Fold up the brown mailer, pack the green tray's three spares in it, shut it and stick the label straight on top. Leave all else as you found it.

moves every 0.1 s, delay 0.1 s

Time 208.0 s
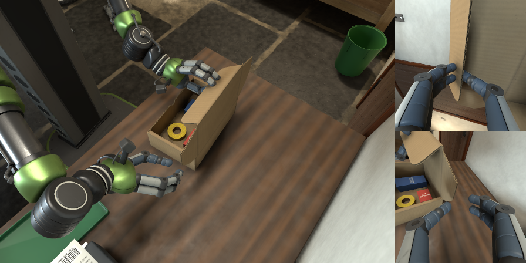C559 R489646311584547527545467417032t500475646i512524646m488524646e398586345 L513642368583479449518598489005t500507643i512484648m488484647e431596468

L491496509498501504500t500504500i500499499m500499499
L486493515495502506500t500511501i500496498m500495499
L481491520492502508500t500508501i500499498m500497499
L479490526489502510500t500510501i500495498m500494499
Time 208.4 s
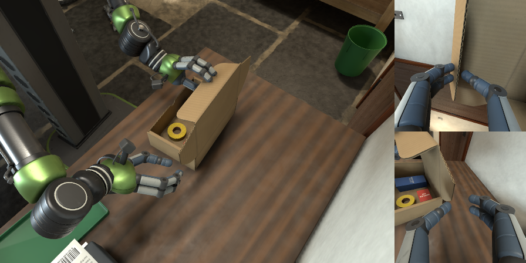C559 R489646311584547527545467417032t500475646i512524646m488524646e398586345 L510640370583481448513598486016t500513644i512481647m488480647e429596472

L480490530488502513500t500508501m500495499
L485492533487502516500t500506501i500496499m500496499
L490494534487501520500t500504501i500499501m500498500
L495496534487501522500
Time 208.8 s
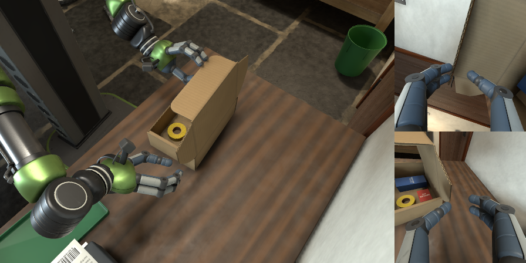C559 R489646311584547527545467417032t500475646i512524646m488524646e398586345 L505638379585487448499597474029t500522645i512477645m488474646e424595483

L497496533487501523500m500502501
L501497530489502522500t500498499i500501500m500501500
L504498527490504521500t500501500m500503500
L510499523492506520500
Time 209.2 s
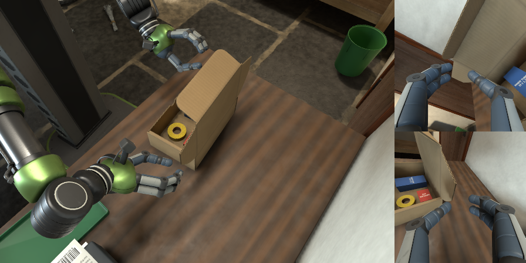C559 R489646311584547527545467417032t500475646i512524646m488524646e398586345 L505638389586502448476590463029t500522645i512477647m488475646e416593492

L515501520493509521500
L522501515494512521500
L527502511495515521500t500501500i500499500
L533502508496517520500
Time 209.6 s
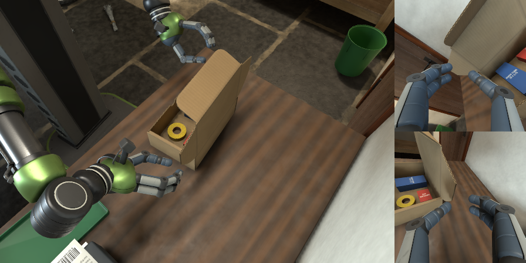C559 R489646311584547527545467417032t500475646i512524646m488524646e398586345 L510639395579518441453579461030t500524646i512477646m488476646e409592489

L536503506498518519500
L538505506499518519500
L538505506500519519500
L539506507500519519500
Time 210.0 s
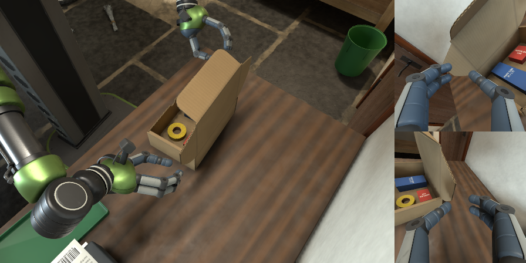C559 R489646311584547527545467417032t500475646i512524646m488524646e398586345 L520641397561531427431567470031t500525646i512476647m488477646e418595476

L539506507501519520500
L539507507501518520500
L539507506501518520500
L538506506501517519500
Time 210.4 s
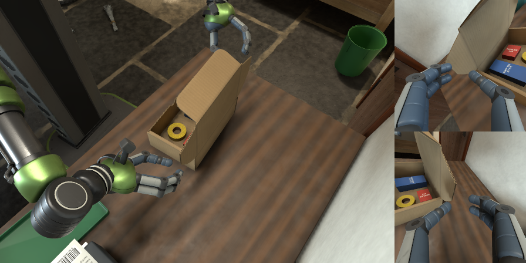C559 R489646311584547527545467417032t500475646i512524646m488524646e398586345 L532644398538541417415550486031t500525646i512476647m488477646e440596468

L535505505501516517500
L527503504501513513500
hold
L506500502
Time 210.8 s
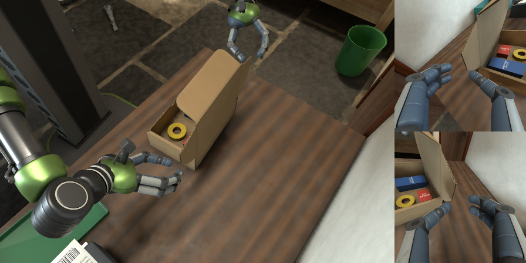C559 R489646311584547527545467417032t500475646i512524646m488524646e398586345 L542646399516547413406535501031t500525646i512476647m488477646e466589464

hold
hold
hold
hold
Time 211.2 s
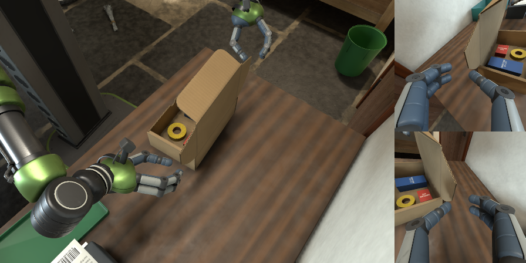C559 R489646311584547527545467417032t500475646i512524646m488524646e398587345 L543646399514547413406533503031t500525646i512476647m488477646e471586463

hold
hold
L499499500
hold
L498499500
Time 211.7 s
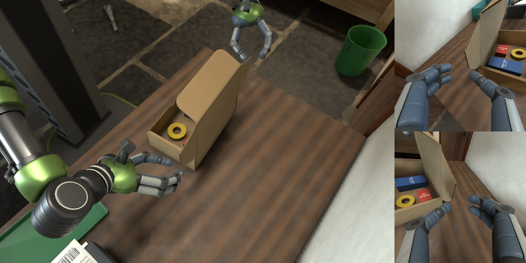C559 R489646311584547527545467417032t500475646i512524646m488524646e398586345 L543646399514547413406533503031t500525646i512476647m488477646e471586463

hold
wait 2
R504499507499501498500t500501500i500501500 L496499492499500499500t500499500
R508499514498501497500t500505499i500497500m500497500 L493500484498501498500t500495498i500503499m500503499
R512499521t500504500 L488500478497501498500t500497500i500503500m500503500
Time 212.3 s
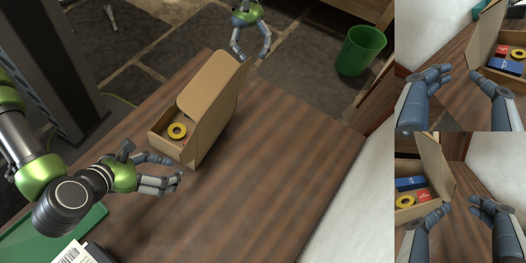C559 R490646312584547527545466417032t500475646i512524646m488524646e398587345 L543646398514547413406534503031t500524645i512476647m488477646e471586463

R513499524t500505500i500496500m500496500 L486499476498501498500t500497500i500503500m500502500
R514499524t500504500i500496500m500496500 L485499477t500491497i500507498m500507498
R513499522500500499500t500503500i500496500m500496500 L486499478t500497500i500504500m500504500
R509499516t500505498i500497499m500497499 L489499484t500497500i500503500m500502500
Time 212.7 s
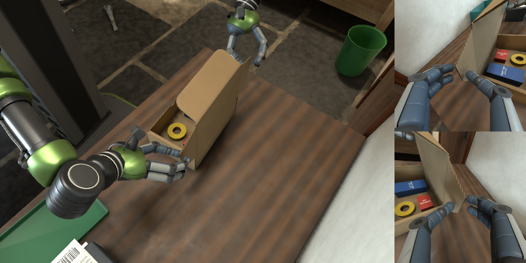C559 R494646319585546526544464417021t500481645i512519646m488519646e397588349 L539646391514545412407535503018t500517644i512482645m488482645e468587461

Rt500501500i500498500m500498500 Lt500491497i500507498m500507498
Rt500504498i500497499m500497499 Lt500499500i500501500m500500501
Rt500501501i500499501m500499501 Lt500495499i500504499m500504499
Rt500502501i500497501m500497501 Lt500501503i500501502m500501502
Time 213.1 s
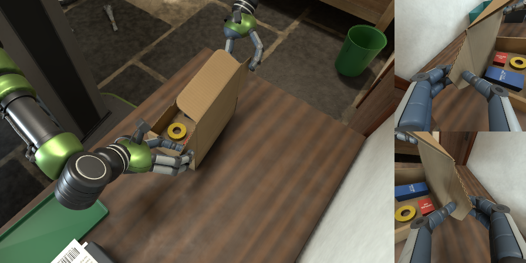C559 R496646322585545526544464417015t500484644i512516646m488516646e397589351 L537646388514545412407535503010t500513643i512486645m488485645e467588460

Rt500502502i500497501m500497501 Lm500502501
Rt500504500i500495500m500495500 Lt500499502i500502501m500502501
Rt500505500i500495500m500494500 Lt500496500i500504500m500504500
Rt500505500i500495500m500495500 Lt500495500i500505500m500505500
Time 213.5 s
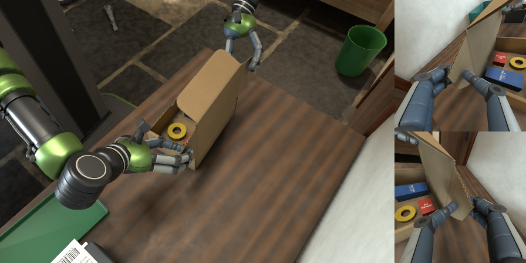C559 R496646322585545526544464417008t500487645i512513647m488512647e397589351 L537646388514545412407535503007t500512646i512488646m488487646e467588460

Rt500505500i500495500m500495500 Lt500499500i500505500m500505500
Rt500501500i500499500m500499500 Lt500499500i500501500m500501500
Rt500508496i500493497m500493497 Lt500491496i500507497m500506497
Rt500516492i500487494m500487494 Lt500483491i500512494m500511494
Rt500521488i500483491m500483491 Lt500479488i500516492m500515493
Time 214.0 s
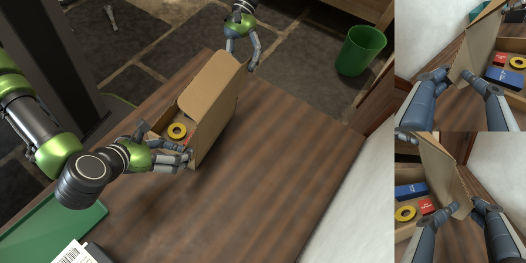C559 R496646322585545526544464417003t500490646i512510647m488509647e397589351 L537646388514545412407535503003t500510646i512490647m488490647e467588460

Ri500484492m500484492
hold
Rt500519490 Lt500482491
hold
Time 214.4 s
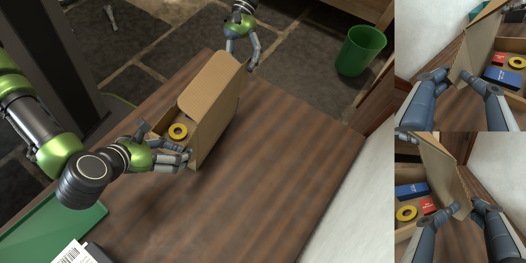C559 R496646322585545526544464418000t500492644i512509646m488508646e397589351 L537646388514545412406535503000t500508644i512491646m488492646e467588460

hold
R496500504503507502500 L495500502501493503500
R493501508506513504500 L490501503501487507500
R489501512509518506500 L485501504502481511500
R488501514510520507500 L482501504502479513500
R489502515511521507500 L481502503502479514500
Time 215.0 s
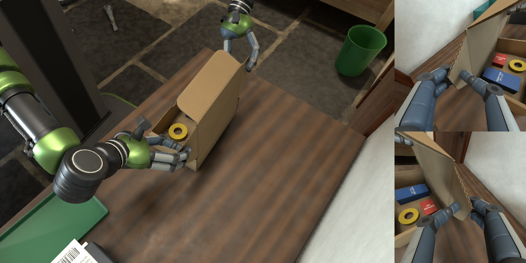C559 R495646323586547520537470412000t500492644i512508646m488508646e393591355 L535647388520547414405530494000t500507644i512491646m488491646e461590461

R491502516512522507500 L482502501501479514500t500483491m500516493
R493502517513522506500 L482502499499479514500
R495502518514521504500t500518491i500487495m500482492 L481502497497479514500
R496502519514521502500 L481502495496479513500
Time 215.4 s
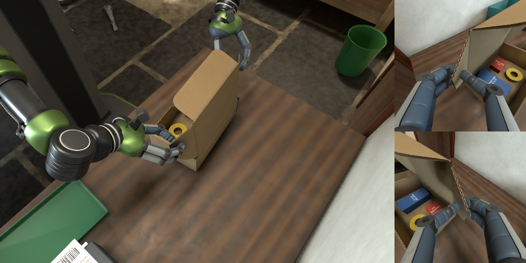C559 R492647327585552506517483403000t500493644i512507645m488509646e386594364 L531647389532552421405517473000t500507644i512493645m488491646e450594464

R498502519514521501500 L482502493494479513500
R500502519514521499500 L483502492493479512500
R501502519514521496500 L483502491491479511500i500512495m500515493
R502503519513521494500t500519490i500488495m500485493 L484503489489479509500
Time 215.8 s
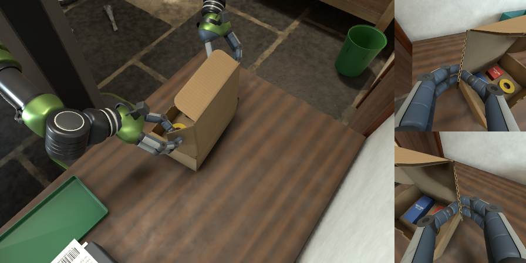C559 R491647332584554494495497400000t500492645i512506645m488507646e379596371 L526647388542554427412503452000t500507644i512493645m488492645e440596467

R503504519512521492500 L484503489487479508500
R503505519511520490500 L483504489486480506500
R501507519509518488500 L483506491485481503500
R495511518504513485500 L482510496484486497500
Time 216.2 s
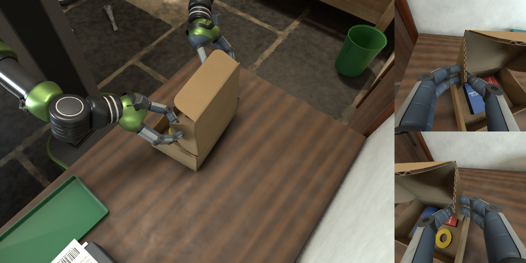C559 R492648337585549482474511404000t500492645i512506645m488506645e372596377 L522648385553549431425489435000t500507644i512493644m488493645e431596470

R489515516498508482500 L481515502484491490500t500482490i500511496m500513495
R485519514493504479500t500520489i500489496m500487495 L481518507485496484500
R484521513490501478500 L481521509486499481500
R484524512488500478500 L482524509486500480500
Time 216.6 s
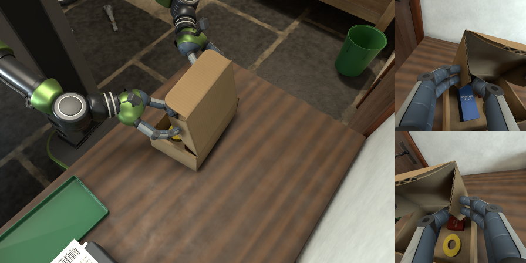C559 R490650341590534473465518408000t500491646i512506645m488506645e367596379 L517650385564534431433482428000t500508645i512493644m488493645e425596473

R485526511487499479500t500521488 L484526509486501479500
R486527509488499480500 L486527509487502480500
R487526507489498483500 L488526509490502482500
R490519505492498488500 L491518506493502487500
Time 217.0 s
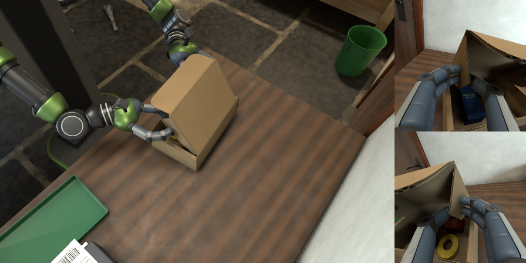C559 R485657344595509470469513406000t500491645i512506645m488507646e372596377 L512657387569509428429487431000t500508645i512493644m488492645e431596470

L494511504
Ri500490497m500486493 L496504502t500481489i500510497m500514493
hold
hold
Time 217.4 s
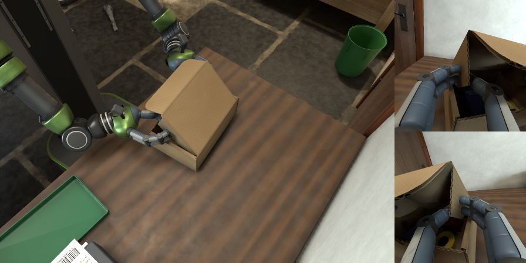C559 R483661345595496470471510405000t500491645i512506644m488507646e381596371 L511661389568497427427490432000t500508645i512493644m488492645e440596466

hold
L498501500501501500500t500485492i500507498m500511495
L499501500502502500500t500495498i500502500m500504499
Rt500521487i500492497 L499500501503502499500t500501500i500499500m500499500
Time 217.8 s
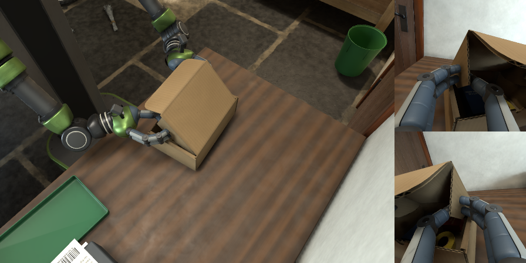C559 R483661345595496470471510405000t500491645i512506644m488507646e381596371 L510661389568496427427491432000t500508645i512493644m488492645e440596465

L500500501503503499500
L500499501503502499500t500501499i500498500m500498500
L500499501503502499500t500499499i500501500m500500499
L500499502503502499500t500505500i500495501m500495500
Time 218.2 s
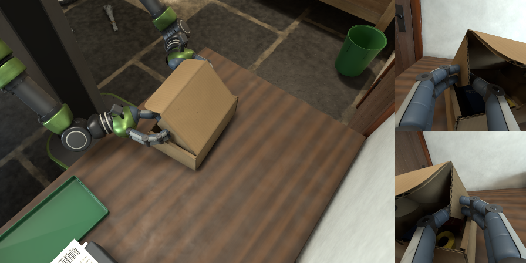C559 R483661345595496470471510405000t500492645i512506644m488507646e381596371 L510661389566498425425493434002t500510645i512491644m488490646e439596466

L499499503502502498500t500510500i500490501m500491500
L492498507501502499500i500487502m500491501
L483498513t500505501m500493501
Ri500493499m500485493 L475497520501501500500i500498501m500499501
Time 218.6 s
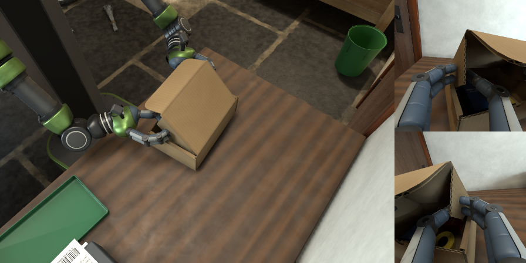C559 R483661345595496471471510405000t500492645i512506644m488507646e381596371 L510661390565499424424496435018t500518645i512483645m488483646e438596467

L473496526501502501500t500499500i500500501m500500501
L486490534504505505500t500500499i500502500m500501500
L503485540508508509500t500501500
L517480536512509514500
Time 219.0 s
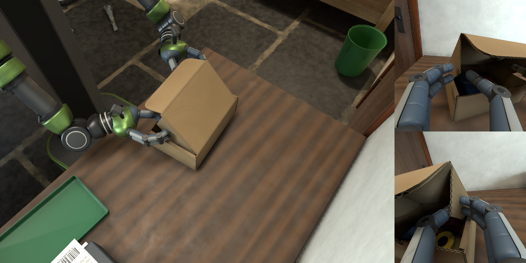C559 R483661345595496471471510405000t500492645i512506645m488507646e381596371 L503660397563501422423496437021t500519645i512480647m488481647e428596472

L524478527514507517500
L524477512516502519500
L523476500516498520500
L521476490516495520500
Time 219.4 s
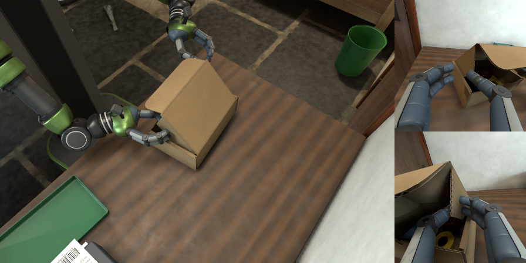C559 R483661345596496471471510405000t500492645i512506645m488507646e381596371 L509654406555521419419491443022t500520646i512481646m488481647e422596472

L519475485516494520500
L519475481516493520500
L518476479516493520500
L516479475516493519500
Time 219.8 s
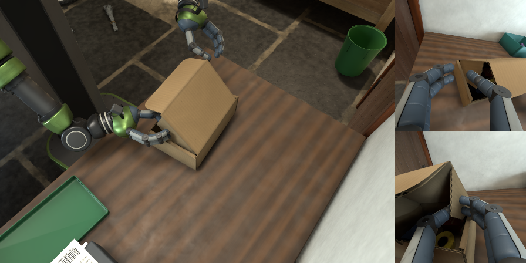C559 R483661345596496471471510405000t500492645i512506645m488507646e381596371 L515648402552546428424485436022t500520646i512481646m488481647e421596473

L514483470516494519500
L509490461516494519500
L504497452516495518500
L499503444516495517500
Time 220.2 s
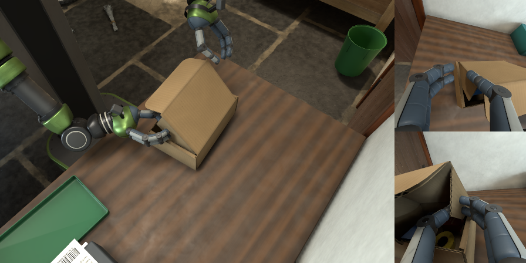C559 R483661345595496471471510405000t500492645i512506645m488507646e381596371 L520643394545567441432482429022t500520646i512481646m488481647e428596471

L496507439515496516500
Rt500522487i500494499m500484493 L494509437515497515500
Rt500517491i500496500m500488495 L493511438514497515500
R499501501499499501500t500506497i500498500m500496498 L491513443514497514500
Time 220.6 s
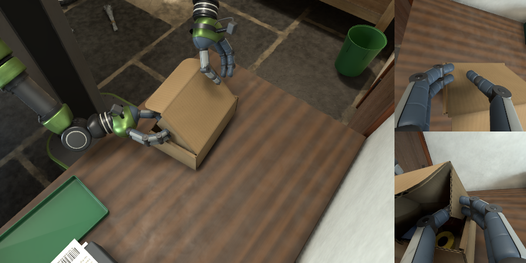C559 R483661345595496471471510405000t500492645i512506645m488507646e381596371 L519645376534583456439484423022t500520646i512481646m488481647e440595463

R499501500498498502500t500499500i500501500m500501500 L489515451512497512500
R499500500t500498500i500502500m500502500 L487516469508498509500
R499500500498498502500t500500499i500500499m500500499 L486516487
R499499500497498502500t500499500i500501500m500501500 L488512499502500502500
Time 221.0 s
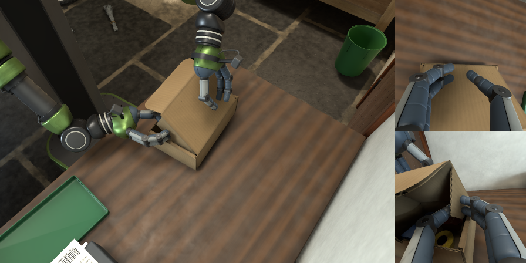C559 R483662345596497472472508404002t500489646i512508645m488509646e380596371 L517650360523592469443487419022t500520646i512481646m488481647e451592451

R498498500497498502500t500495500i500505500m500505500
R498498500498498501500t500494500i500508501m500506500
Ri500509501m500506500
Ri500505501m500504501
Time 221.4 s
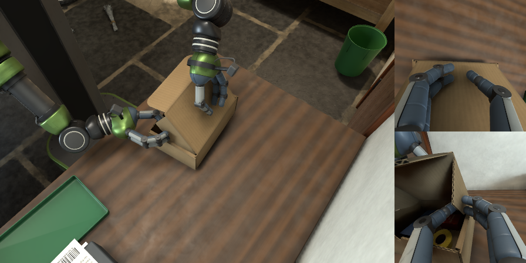C559 R483661345596498474474505404010t500486645i512512645m488514646e379596372 L514653360522593470444487418022t500520646i512481646m488481646e450592451

Ri500501501m500501501
hold
Ri500498500m500499500
Ri500499500m500499500
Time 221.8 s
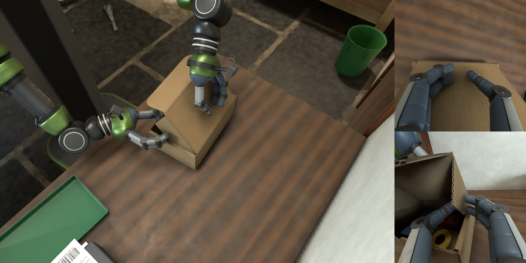C559 R483661345597498474474505403016t500483645i512516647m488516647e379596372 L514653360521593471443487418022t500520646i512481646m488481646e450592451

Lm500499501
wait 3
R498499500499499500500t500498500i500502500m500502500
R497499501498499501500
R490498505
R481498510
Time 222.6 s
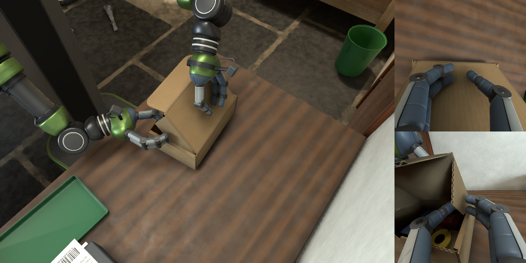C559 R482661345597498475475504403019t500482645i512517647m488517647e379596372 L514653360521593471443487418022t500520646i512481646m488481647e450592451

R473498515
R467497518500499500500
R463494520502498504500
R461489522504497508500t500499500i500501500m500501500
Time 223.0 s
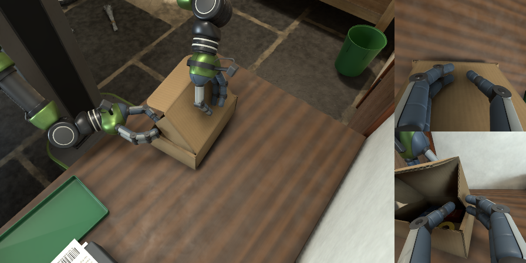C559 R475661349597499476476503403019t500481645i512518647m488518647e371596377 L514653360521593471443487419022t500520646i512481646m488481647e450592451

R462483522507496514500
R467478522509496518500
R479474523510497521500
R493470525510499522500
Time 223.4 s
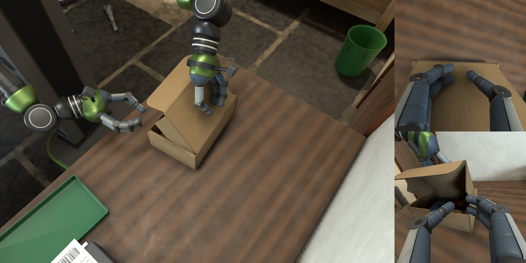C559 R464657356597515480479507402021t500481645i512519647m488518647e356594389 L514653360521593471443487419022t500520646i512481646m488481647e450592450

R510466527510502522500
R523463529510505522500
R531461531509507522500
R535460532509508522500 Lm500498500
